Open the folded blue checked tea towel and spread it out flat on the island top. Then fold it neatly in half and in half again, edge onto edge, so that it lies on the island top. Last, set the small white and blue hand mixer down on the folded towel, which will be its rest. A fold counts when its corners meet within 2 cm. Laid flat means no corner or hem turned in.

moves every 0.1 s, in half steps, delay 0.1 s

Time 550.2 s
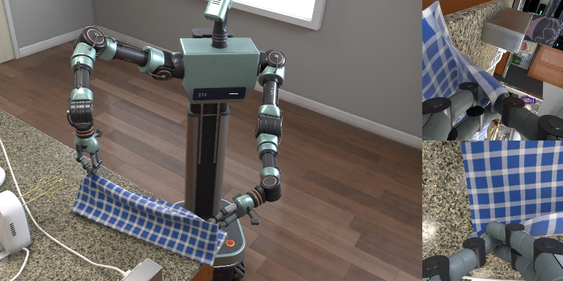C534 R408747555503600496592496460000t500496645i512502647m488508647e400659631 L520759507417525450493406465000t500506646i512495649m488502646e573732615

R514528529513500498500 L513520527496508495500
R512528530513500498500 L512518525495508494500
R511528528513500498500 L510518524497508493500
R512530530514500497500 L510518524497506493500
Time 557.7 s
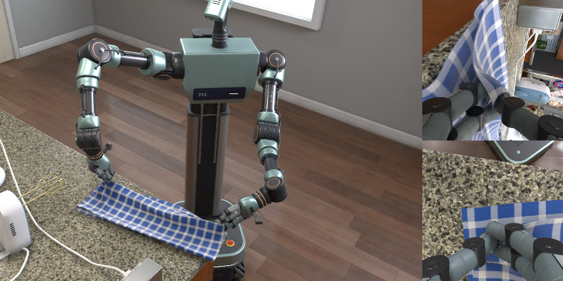C534 R416771572510596527592502460000t500496645i512502647m488507647e406664619 L526774521416535459472407477000t500506646i512495649m488502646e575746625

Lt500509499i500492498m500484501
Lt500515500i500485498m500478501
Lt500517500i500484499m500478501
Lt500510500i500489500m500487500
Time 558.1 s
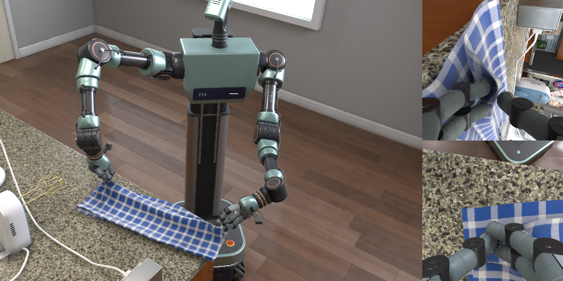C534 R416771572510596527592502460000t500496645i512502647m488507647e406664619 L526774521416535459472407477013t500516645i512486646m488486646e575746625

Lt500504500i500495500m500495500
Li500499500
Lt500499500m500501500
hold
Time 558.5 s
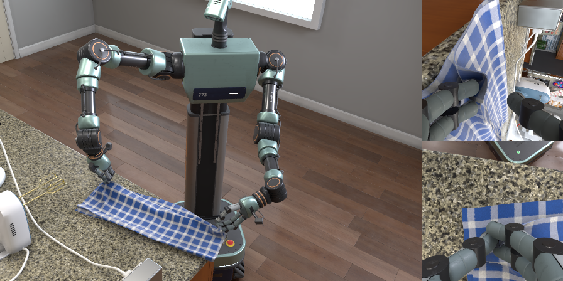C534 R416771572510596527592502460000t500496645i512502647m488507647e406664619 L526774521416535459472407477027t500523645i512479646m488478646e575746625

L503498507
L511498517
L518498529
L526500539
L530498543502500499500
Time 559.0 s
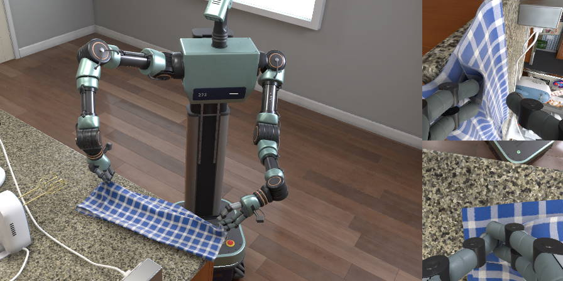C534 R416771572510596527592502460000t500496645i512502647m488507647e406664619 L528774524416535459472407477026t500522645i512479646m488479646e575749628

L533496544501502497500
L534492542
L536490538502504499500
L539486534
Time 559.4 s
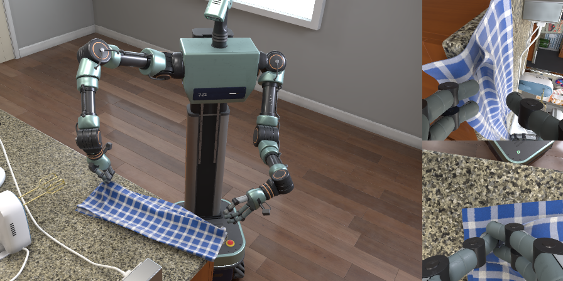C534 R416771573510596527592502460000t500496645i512502647m488507647e406664619 L534774533416537460470407476026t500522645i512479646m488479646e577757636

L542484531500502500500
L540482527
L538480524
L532482520
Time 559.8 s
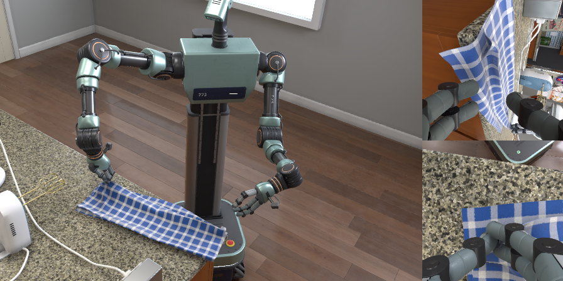C534 R416771572510596527592502460000t500496645i512502647m488507647e406664619 L543771539416538461470408476026t500522645i512479646m488479646e582760640

L519490511
hold
hold
hold
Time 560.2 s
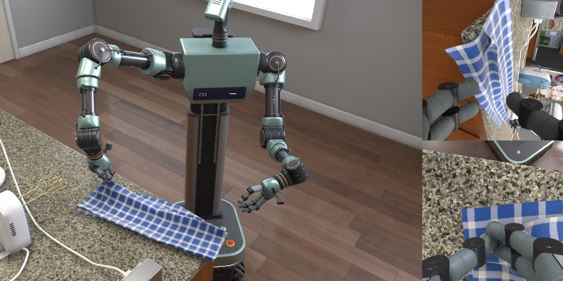C534 R416771572510596527592502460000t500496645i512502647m488507647e406664619 L547769541416537461470408476026t500522645i512479646m488479646e584761642

R503506510502500499500 L502498504
R502516517505500497500
R499522521507500497500
R498522519505500497500
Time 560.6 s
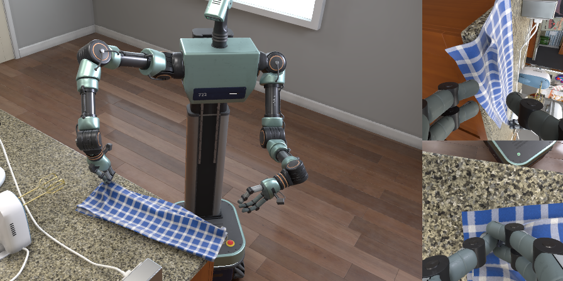C534 R416773574511595529592502460000t500496645i512502647m488507647e406665618 L547769542416537461470408476026t500522645i512479646m488479646e585761642

R501524520
R500522518502500499500
R500522518
R499520516
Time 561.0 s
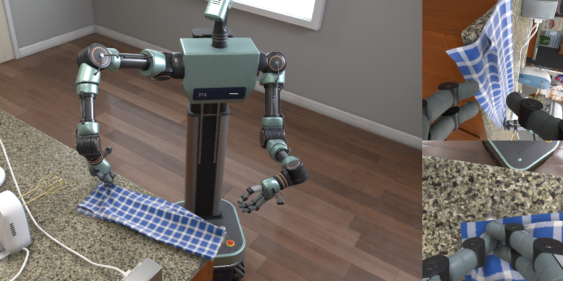C534 R415778578512594532592501460000t500496645i512502647m488507647e406668617 L547769541416537461470408476026t500522645i512479646m488479646e585761642

hold
R501502506i500495498
Rt500508496i500494497m500493497
Rt500509496m500492497
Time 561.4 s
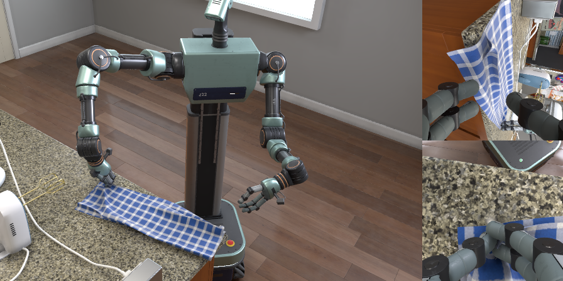C534 R415781579512594531592501460000t500496645i512502646m488507647e405669617 L547769541416537461470408476026t500522645i512479646m488479646e585761642

Rt500510495i500493496m500491496
Rt500511494i500492496m500490496
R501498502t500512494
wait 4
Rt500505496i500498498m500495497
Rt500492499i500510500m500506499
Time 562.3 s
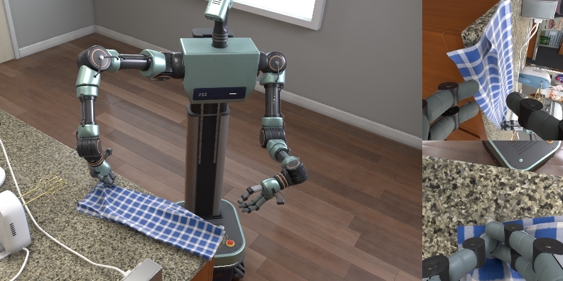C534 R415781579512594532592501460000t500496645i512501646m488507647e405669617 L547769541416537461470408476026t500522645i512479646m488479646e584761642

Rt500484500i500517500m500514500
Rt500481501i500515501m500516501
R502496504i500513501
Rt500494501i500508501m500505501
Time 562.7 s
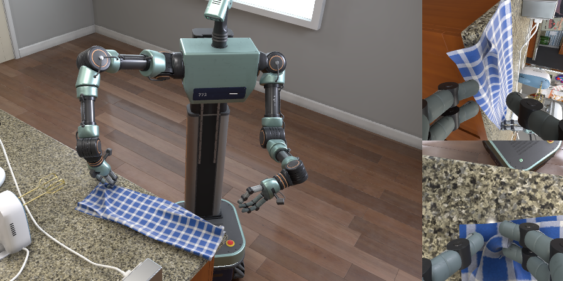C534 R415781579512594532592502460020t500480645i512516646m488519646e405669617 L547769541416537461470408476026t500522645i512479646m488479646e584761642

Rt500499500m500502500
Ri500502500
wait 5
R502496504
R501488506
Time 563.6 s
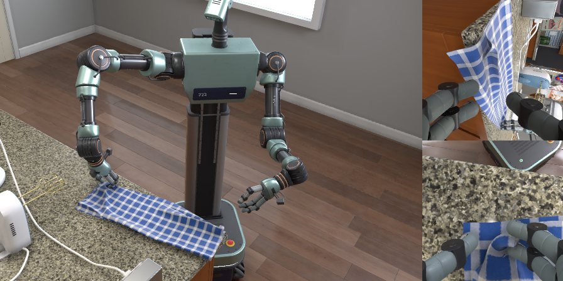C534 R415781579512594532592502460027t500477645i512522647m488522646e405669617 L547769541416537461470408476026t500522645i512479646m488479646e585761642

R499478512
R500466513498500501500
R503458514496500502500
R507454514496500502500
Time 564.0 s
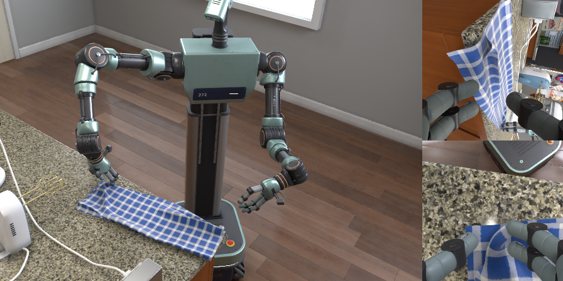C534 R415777580512594531592502460028t500477645i512522647m488522646e402668622 L547769541416537461470408476026t500522645i512479646m488479646e585761642

R509454514496500502500
R508456512497500504500
R507460510497500504500 L503498501
R504474509
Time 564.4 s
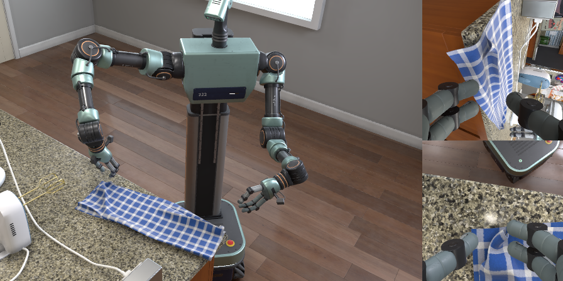C534 R416768582510595529592502460028t500477645i512522647m488522646e395670632 L547769542416537461470408476026t500522645i512479646m488479646e585761642

R503488505498500501500
hold
hold
R494506501498496487500t500496500i500504500m500503500
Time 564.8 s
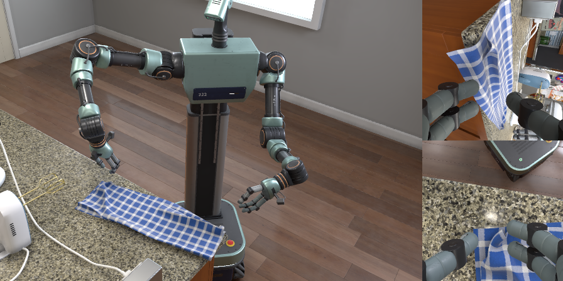C534 R417765583510596527592502460028t500477645i512522647m488522646e393672635 L547769541416537461470408476026t500522645i512479646m488479646e585761642

R486516498498490474500t500490500i500510500m500510500
R483524497498488468500
R484528494498488468500
R490534494497490470500i500503500
